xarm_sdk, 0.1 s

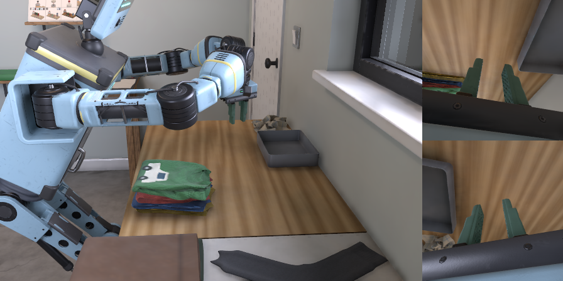R 585 -47 187, 0 16 -99, -91 -40 -7, 30. L 594 129 192, 1 -35 -94, 99 -11 5, 30. Base. Camera 435 -1319 602, 5 93 -36, 100 -5 0
right.set_servo_cartesian([585.0, -47.1, 186.9, -176.2, 8.1, -65.6])
right.set_gripper_position(232)
left.set_servo_cartesian([593.8, 128.9, 191.6, 176.7, 20.1, 82.5])
left.set_gripper_position(233)
base.move(0.0, 0.0, 0.0)

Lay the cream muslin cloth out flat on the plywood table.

right.set_servo_cartesian([584.8, -47.7, 187.1, -176.2, 8.2, -65.6])
left.set_servo_cartesian([593.7, 128.5, 191.7, 176.7, 20.1, 82.5])
base.move(10.3, 32.6, 0.7)
